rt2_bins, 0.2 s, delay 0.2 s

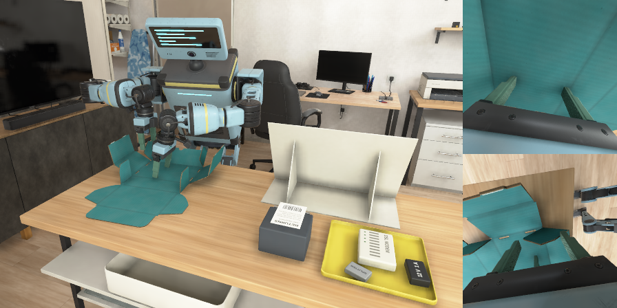R 460 -107 885, -1 0 -100, -100 4 1, 80. L 549 -11 816, -1 -21 -98, 100 -3 0, 92. Base. Camera 1619 528 1350, -90 -22 -37, -24 97 1

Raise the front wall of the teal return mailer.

0 141 127 127 127 129 128 106 128 128 128 128 128 128 41 128 128 128
